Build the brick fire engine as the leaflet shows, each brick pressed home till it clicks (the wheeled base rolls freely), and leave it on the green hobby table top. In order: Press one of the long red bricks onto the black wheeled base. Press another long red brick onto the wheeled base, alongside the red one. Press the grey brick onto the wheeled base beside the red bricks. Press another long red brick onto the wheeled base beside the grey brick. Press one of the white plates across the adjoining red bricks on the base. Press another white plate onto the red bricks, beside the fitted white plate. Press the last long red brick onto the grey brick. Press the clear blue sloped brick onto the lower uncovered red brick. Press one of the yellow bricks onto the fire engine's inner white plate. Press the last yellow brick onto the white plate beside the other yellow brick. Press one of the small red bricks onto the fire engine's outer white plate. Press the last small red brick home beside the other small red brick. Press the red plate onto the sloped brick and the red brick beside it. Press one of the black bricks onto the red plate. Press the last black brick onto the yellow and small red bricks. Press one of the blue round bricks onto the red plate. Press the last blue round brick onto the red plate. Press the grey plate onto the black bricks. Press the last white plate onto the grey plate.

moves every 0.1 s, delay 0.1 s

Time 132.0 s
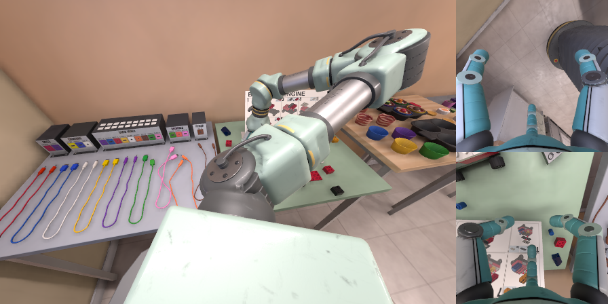C545 R532610373499600500414500551066t500459643i535520643m464520643e574513331 L422573141500600500491500600142t500582647i571459647m429459647e460544091 E420545

R513499496500511499500e456446507
R511499496500510500500e466465505
R512499495500509501500e474474503
R514499495500509500500e477479503
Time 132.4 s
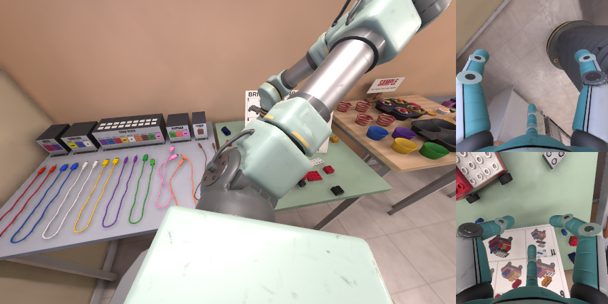C545 R537610371500600500422501563066t500459643i535520643m464520643e561497333 L422573141500600500491500600142t500582647i571459647m429459647e461544091 E420545

R514499495500509500500e480483503
R513499495501510500500e482486503
R512499494500509500500e485488502
R513499493500510500500e486490502
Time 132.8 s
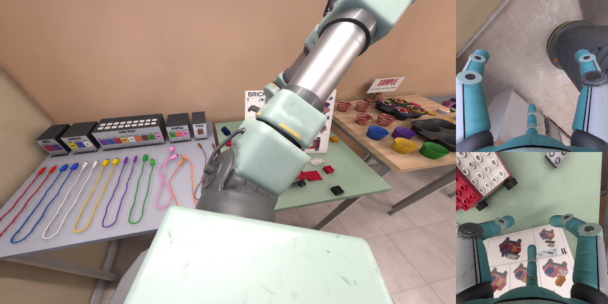C545 R541610369500600500429500571066t500459643i535520643m464520643e555492334 L422573141500600500491500600142t500582647i571459647m429459647e460544091 E420545

R524499488500518500500e482488502
R539500482500529500500e480487502
R553499476500540500500e484489501
R562499473500547500500e494494499
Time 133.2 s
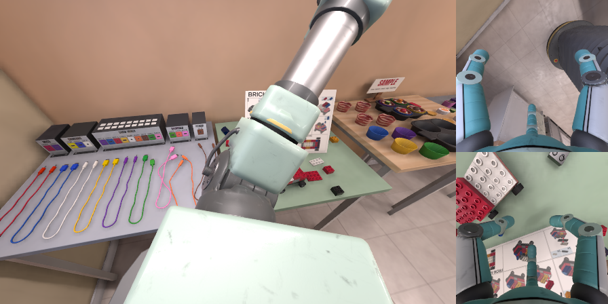C545 R550610365500600500448500585066t500459643i535520643m464520643e549488334 L422573141500600500491500600142t500582647i571459647m429459647e460544091 E420545

R564499472500549500500e504500496
R561501473500546499500e510504495
R550504477500539500500e513507497
R536507483500528500500
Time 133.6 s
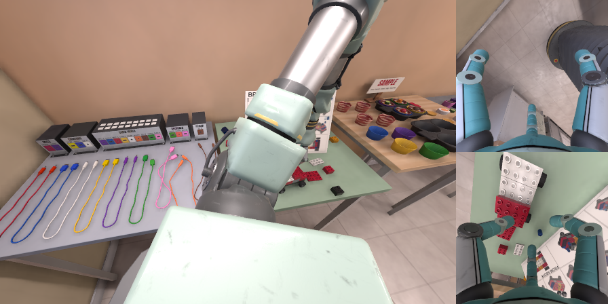C545 R571610356500600500499500600066t500459643i535520643m464520643e551489333 L422573141500600500491500600142t500582647i571459647m429459647e460544091 E420545

R522509490500518500500 L500499500
R511509495
R504507499
hold
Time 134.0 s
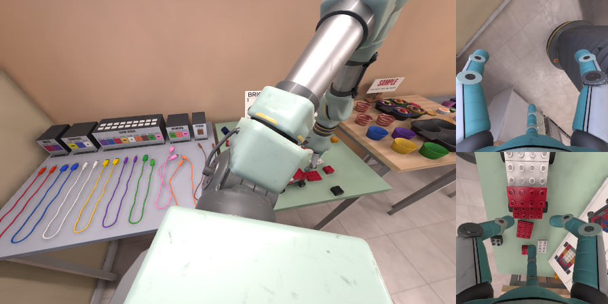C545 R578614352500600500520500598066t500459643i535520643m464520643e555492333 L422573141500600500491500600142t500582647i571459647m429459647e460544091 E420545

hold
hold
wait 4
R500500500
hold
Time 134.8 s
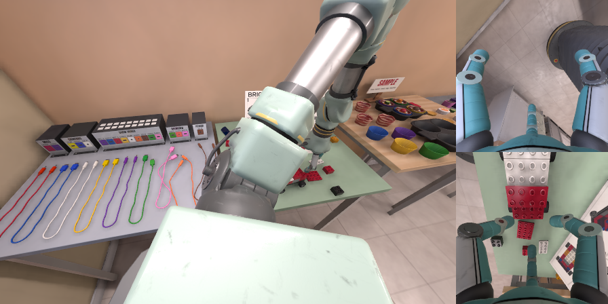C545 R578614352500600500520500598066t500459643i535520643m464520643e555492333 L422573141500600500491500600142t500582647i571459647m429459647e460544091 E420545

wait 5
R494494503500498500500t500492503i507504503m493504503
R486489505500496500500
R470487510500491500500
R456489514500487500500
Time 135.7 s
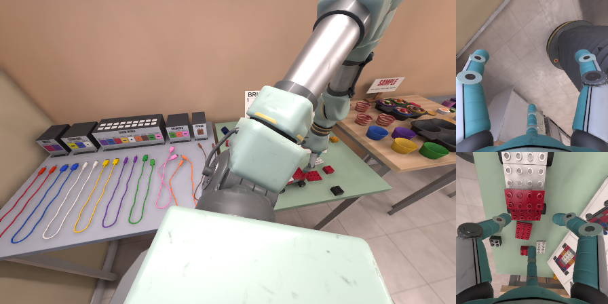C545 R574612354500600500516500599080t500452646i542524646m458524646e551490334 L422573141500600500491500600142t500582647i571459647m429459647e460544091 E420545

R441493519500482500500
R432497523500480500500
R427499525500478500500
R425500525500477501500
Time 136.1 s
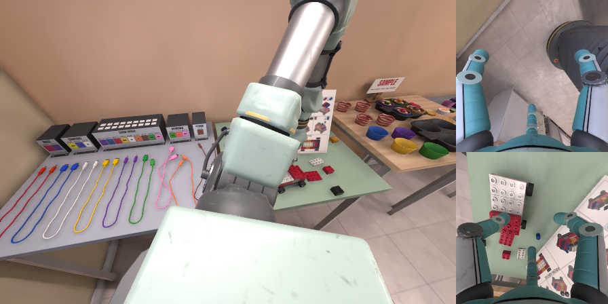C545 R553610361501600500494500600081t500452646i542524646m458524646e537486341 L422573141500600500491500600142t500582647i571459647m429459647e460544091 E420545

R425499525500477501500e452497518
R425499525500477501500e452499516
R427499528500478501500
R429499533500477501500
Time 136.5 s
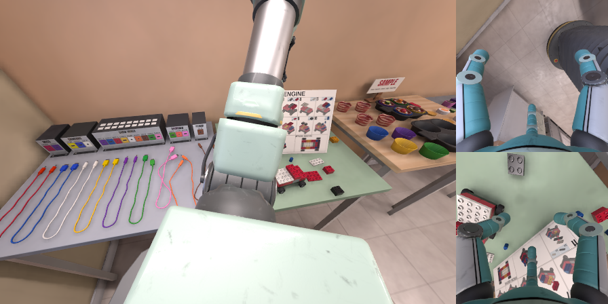C545 R528610369501600500468501595081t500452646i542524646m458524646e519486347 L422573141500600500491500600142t500582647i571459647m429459647e461544091 E420545

R435499541500477501500
R441500549500477501500
R452501559501477501500
R463503567501478501500
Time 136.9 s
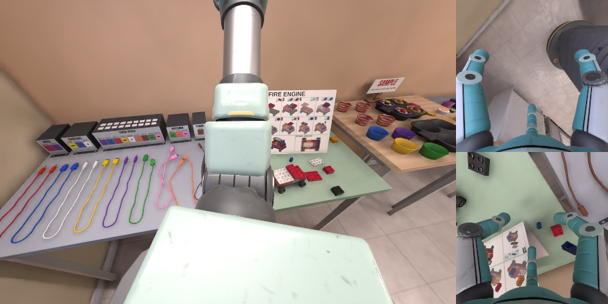C545 R507611385501600500444501583081t500452646i542524646m458524646e505490352 L422573141500600500491500600142t500582647i571459647m429459647e461544091 E420545

R474508573501478501500e495537530
R481515576500478501500
R486523577500478501500
R488529574501478501500
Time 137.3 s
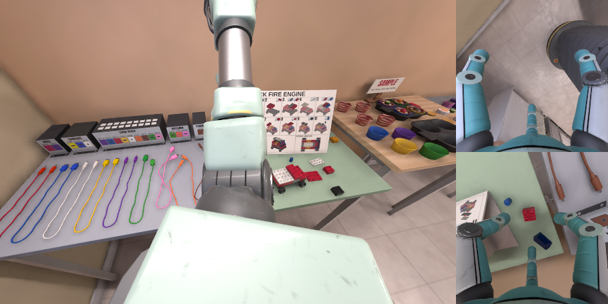C545 R498615410500600499424501565081t500452646i542524646m458524646e503504363 L422573141500600500491500600142t500582647i571459647m429459647e461544091 E420545

R491530564501482500500
R493528550501486500500
R497520532501491500500
R499512517
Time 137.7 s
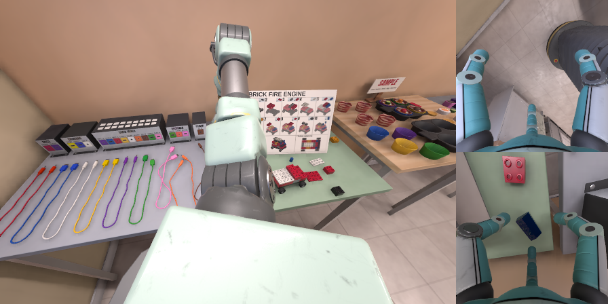C545 R495625428501600499414501550081t500452646i542524646m458524646e504525372 L422573141500600500491500600142t500582647i571459647m429459647e461544090 E420545

R501505506
hold
hold
hold
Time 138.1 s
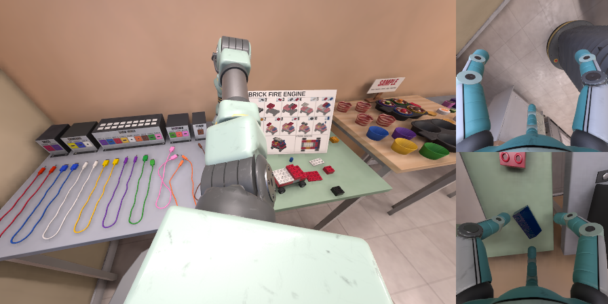C545 R495627430500600500413501549081t500452646i542524646m458524646e504528373 L422573141500600500491500600142t500582647i571459647m429459647e461544091 E420545

hold
hold
hold
R501497498
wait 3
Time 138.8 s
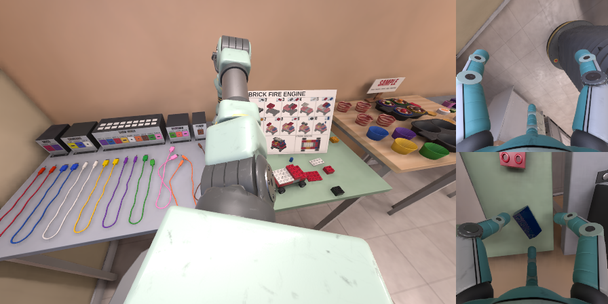C545 R495627430500600500413501549081t500452646i542524646m458524646e504527373 L422573141500600500491500600142t500582647i571459647m429459647e461544090 E420545

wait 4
R500500499
R498502498
R496507497501501501500
R495511496
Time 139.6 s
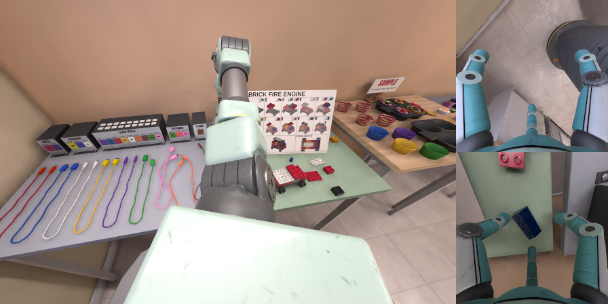C545 R495628429500600500413500549081t500452646i542524646m458524646e504528373 L422573141500600500491500600142t500582647i571459647m429459647e461544090 E420545

R496513496
R497513496500501500500
R499511497
R499508498t500504500i496498500m504498500
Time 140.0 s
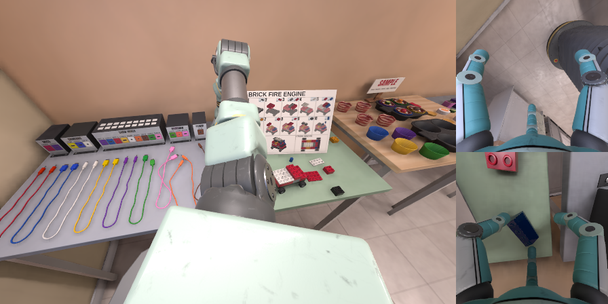C545 R493633428500600500414500550081t500452646i542523646m458524646e503530374 L422573141500600500491500600142t500582647i571459647m429459647e461544090 E420545

Rt500505499i496498499
Rt500505499i495498497m504498499
Rt500504497m504497497
Rt500504500i497499500m504497500
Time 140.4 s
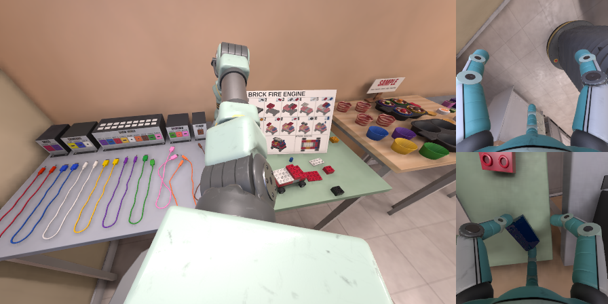C545 R493634428500600500414500550070t500456645i535520644m461523645e503531374 L422573141500600500491500600142t500582647i571459647m429459647e461544090 E420545

Ri497499501
R501497498500499500500t500505500i497498500m504496501
R501493493500496500500t500505498i497498498
R501486485500491500500m505496500
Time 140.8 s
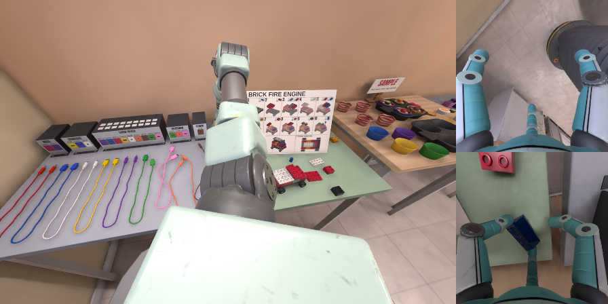C545 R493634428500600500413500549067t500458645i532518644m462523646e503531374 L422573141500600500491500600142t500582647i571459647m429459647e461544090 E420545

R502472470500481500500
R503460455500471500500
R506450440500461500500
R510449431500455500500
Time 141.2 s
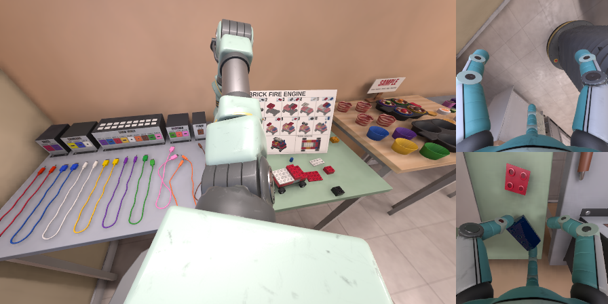C545 R494623415500600501403500523066t500458644i531518643m463524647e505513367 L422573141500600499491501600142t500582647i571459647m429459647e461544090 E420545

R519457427500451500500m503494499
R527468428499450500500
R539482434499450500500e543465467
R547491442499450499500e547477471
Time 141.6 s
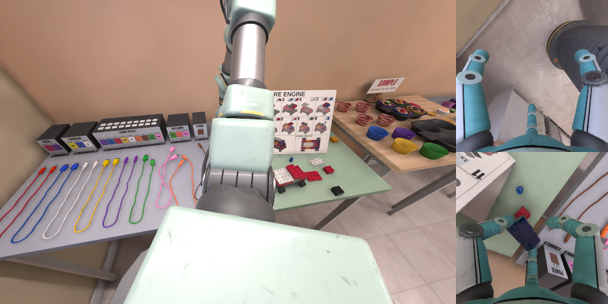C545 R502611392499600501406500466066t500458644i531518643m462523647e516494355 L422573141500600500491500600142t500582647i571459647m429459647e461544091 E420545

R556497450499450499500e552486473
R561499456499450499500
R565499461499450500500
R565499464500451500500
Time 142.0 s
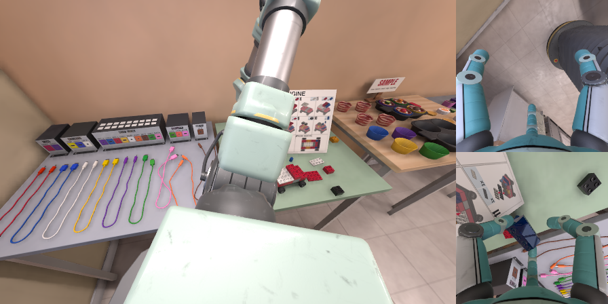C545 R521610376500600500440500420066t500458644i531518642m462523647e534489345 L422573141500600500491500600142t500582647i571459647m429459647e461544091 E420545

R559499471500457500500
R550500476500464499500
R542500481500469499500e522499481
R539500482499471499500e501493490
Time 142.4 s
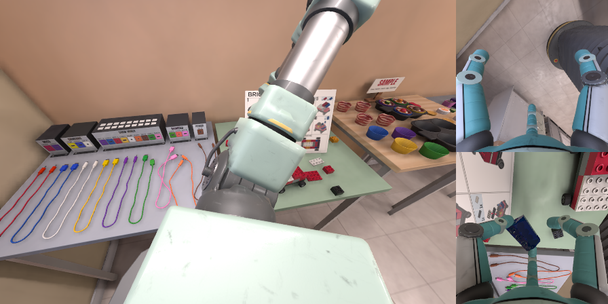C545 R539610368499600500482500402066t500458644i531518642m462523647e550490335 L422573141500600500491500600142t500582647i571459647m429459647e460544091 E420545

R538499483500472499500e487489498
R539499484500472499500e485490501
R540498485501472499500e490493501
R541499484500471499500e496497500
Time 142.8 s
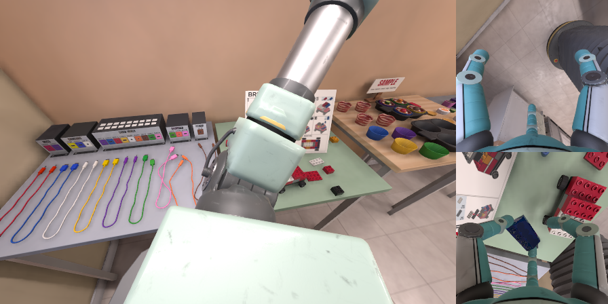C545 R552610362500600500514500401066t500458644i531518643m462523647e547487334 L422573141500600500491500600142t500582647i571459647m429459647e461544091 E420545

R542499483500471500500e501500499
R542499482500470500500e504502498
R544500482500469500500e508503497
R546501480500466500500e513506495
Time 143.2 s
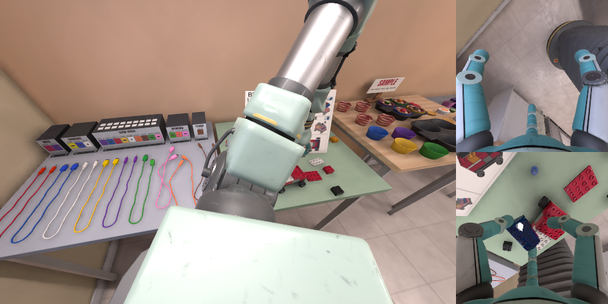C545 R565610356500600500546500411066t500458644i531518643m462523647e548487333 L422573141500600500491500600142t500582647i571459647m429459647e460544091 E420545

R545504481500467499500e517509495
R536507484500473500500e519510495
R523509490500482500500e516510497
R511509496e511508499
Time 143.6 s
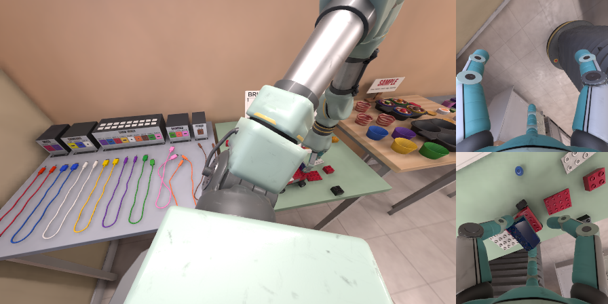C545 R578612351500600500572500431066t500458644i531518643m462523647e554490332 L422573141500600500491500600142t500582647i571459647m429459647e460544091 E420545

R504507499
hold
hold
hold
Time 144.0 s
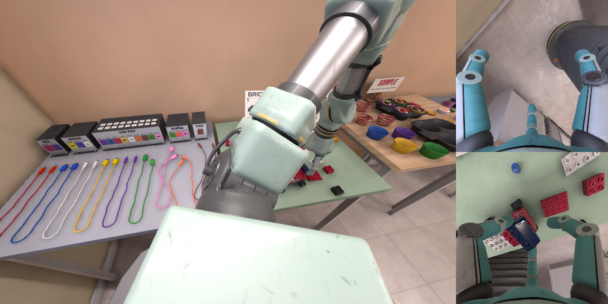C545 R579614350500600500574500433066t500458644i531518642m462523647e556492332 L422573141500600500491500600142t500582647i571459647m429459647e460544091 E420545

hold
hold
R500500500
hold
R500500501
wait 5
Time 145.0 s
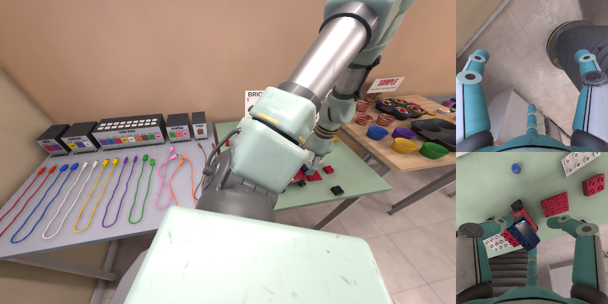C545 R579614350500600500574500433066t500458644i531518642m462523647e556492332 L422573141500600500491500600142t500582647i571459647m429459647e460544091 E420545

R499500500499499500500
R498500500
R497502500498499500500
R497504500498499499500
R497508500
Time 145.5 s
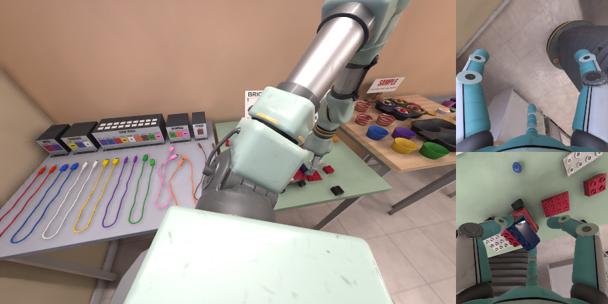C545 R578615350500600498575499433066t500458644i531518643m462523647e555492334 L422573141500600500491500600142t500582647i571459647m429459647e460544091 E420545

R499511500
R499511500
R500509499
R501506500
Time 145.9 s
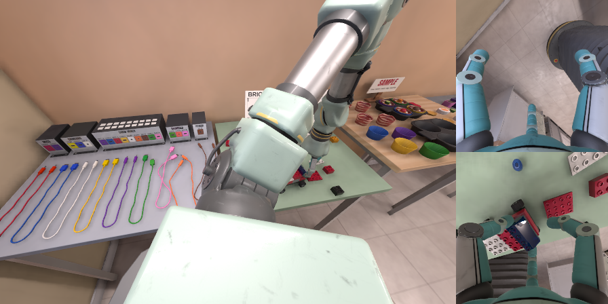C545 R578618350501600498575498434066t500458644i531518642m462523647e556495336 L422573141500600500491500600142t500582647i571459647m429459647e460544091 E420545

hold
R500503500
R500502500
R500502500
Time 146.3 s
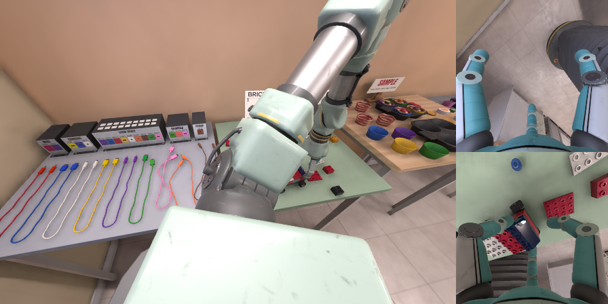C545 R578620350501600498575498434066t500458644i531518642m462523647e556496336 L422573141500600500491500600142t500582647i571459647m429459647e460544091 E420545

R500501500
hold
hold
hold
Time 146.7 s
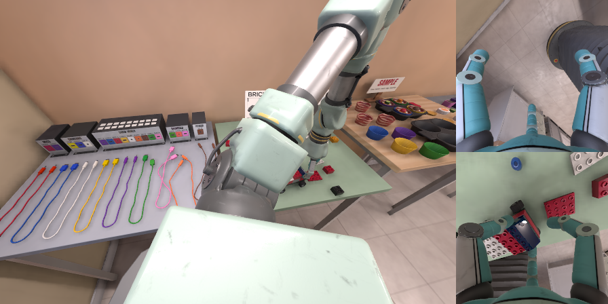C545 R578620350501600498575498434066t500458644i531518642m462523646e557496336 L422573141500600500491500600142t500582647i571459647m429459647e460544091 E420545

hold
hold
Rt500503499m504497499
Rt500501500m501499500
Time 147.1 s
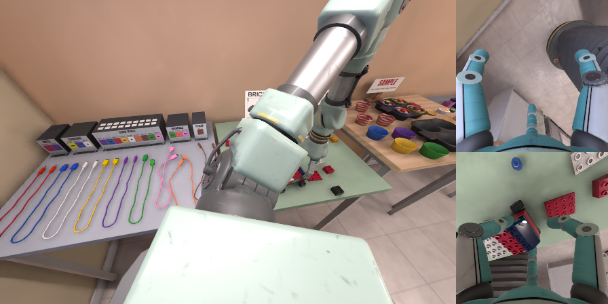C545 R578620350501600497575498434066t500458644i531518642m462523646e556496336 L422573141500600500491500600142t500582647i571459647m429459647e460544091 E420545

Rt500499501i501500501m499500500
Rt500498502i502501503m498501500
Rt500497502i503502504m497501500
Rt500496501i503502503m496502500
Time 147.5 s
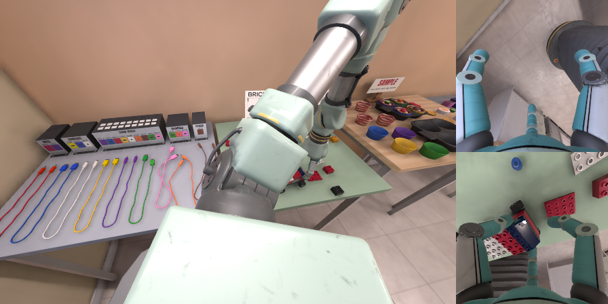C545 R578620350501600498575498434072t500455646i534519646m459525646e557496336 L422573141500600500491500600142t500582647i571459647m429459647e460544091 E420545

Ri504503501m497501500
Ri505503500m500499500
R501498500i505503500
R501493500i504502500
R501486500i503502500
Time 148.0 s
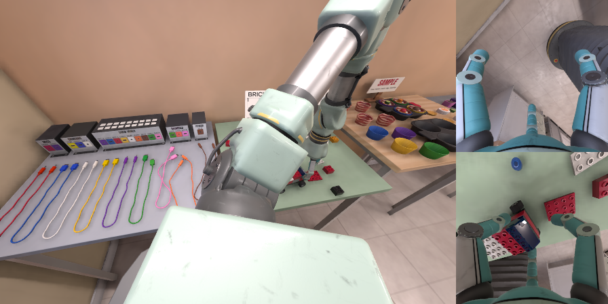C545 R578620350501600498575498434078t500453646i539523646m458525646e556496336 L422573141500600500491500600142t500582647i571459647m429459647e460544091 E420545

R500482500
R500481499t500504500i496498498m504498500
R500487499t500510493i490494490m510494491
Rt500512490i489494489m510494490
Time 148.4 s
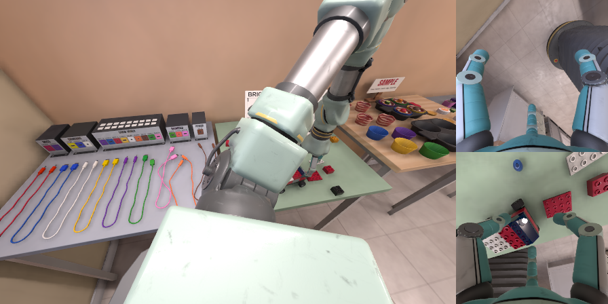C545 R578615350501600498575498434074t500455646i538522645m461523646e554492334 L422573141500600500491500600142t500582647i571459647m429459647e460544091 E420545

R500499500t500512488i489494489m511493488
R500502500t500510492i491495494m510494493
R499503499501500501500i497498497m505497496
R499504498t500504499i496498499m503499499
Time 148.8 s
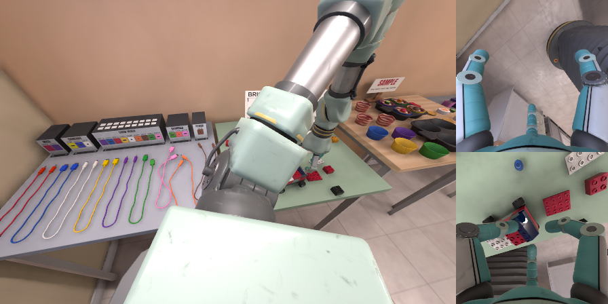C545 R577614350501600498575498434042t500471633i525514633m475514633e554492334 L422573141500600500491500600142t500582647i571459647m429459647e460544091 E420545

R499503498t500503500m502499500
R499503498t500496504i494497498m506496498
R499503499t500494502i499499500m502499500
R498504499501500500500t500503498i499499500m501499499
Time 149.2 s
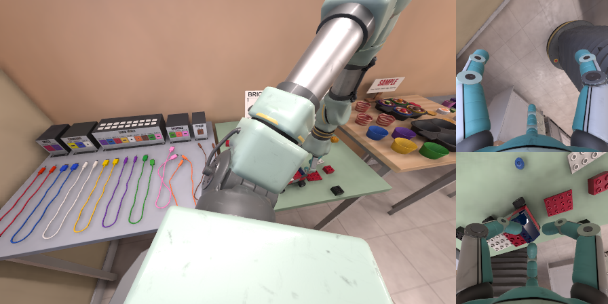C545 R577616349500600499575499434036t500471635i521512631m479512632e555492333 L422573141500600500491500600142t500582647i571459647m429459647e460544091 E420545

R499504499t500505497i502501501m498501501
R499503499
R500502499
R499502499
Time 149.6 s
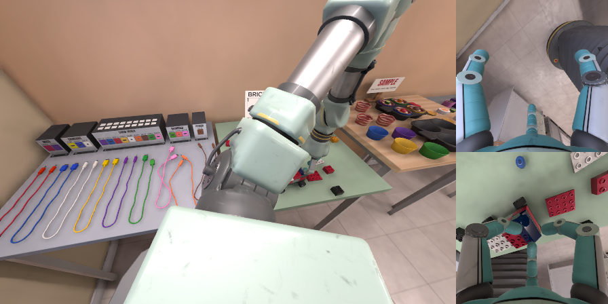C545 R576617349500600499575500434035t500474632i522513632m478513633e556493333 L422573141500600500491500600142t500582647i571459647m429459647e460544091 E420545

R500503499
R500505500
R500509500
R500513500
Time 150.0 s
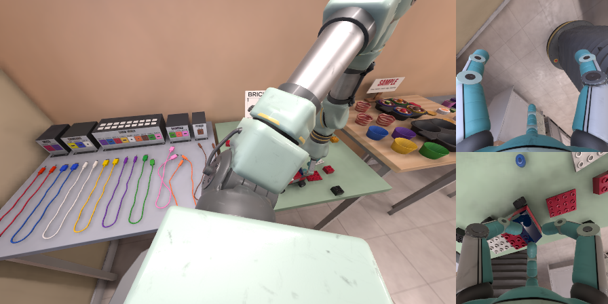C545 R576618349500600499575500434035t500474632i522513632m478513633e557494334 L422573141500600500491500600142t500582647i571459647m429459647e460544091 E420545

R500516500t500500501
R500520501
R500521501500500500500t500499502i498499499m500500501
R500520502t500500502i495497498m502499502
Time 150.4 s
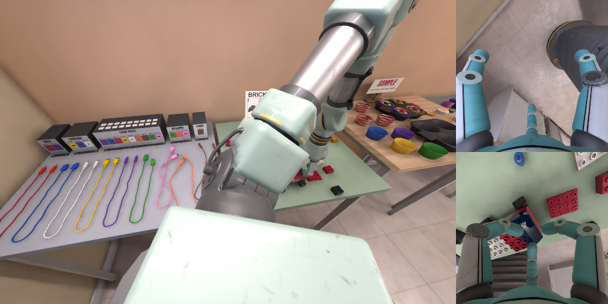C545 R577620349500600500575500433032t500477629i522513632m480512628e559496335 L422573141500600500491500600142t500582647i571459647m429459647e461544092 E420545

R500519502t500501502i493496496m504497501
Rt500501504i493496496m503497503
Ri496497498
Rt500498506i499500500m498499505
